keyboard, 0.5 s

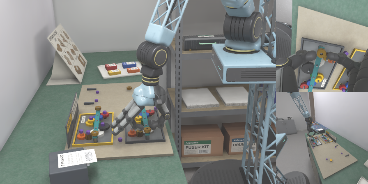R 13 580 1085, -9 100 -2, -96 -9 -25, 26, tips 0 -26 158, 30 123 158, 0 23 160, -30 119 162. Base. Camera 639, -1 37 93, 100 3 0

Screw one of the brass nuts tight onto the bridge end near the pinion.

> d1 s1 q54 index 0 1 -1 ring 0 2 -1
